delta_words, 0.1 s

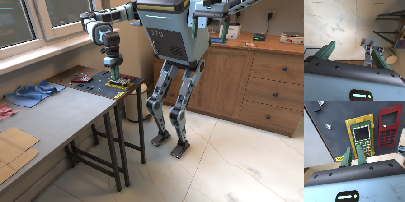R -215 460 1025, 0 100 0, 46 0 89, 17. L 215 194 790, 0 100 0, -76 0 65, 110. Base. Camera 1288, -1 52 85, 100 3 0

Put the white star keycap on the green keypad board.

R left 60 away 11 ccw 1 L right 0 B500500500
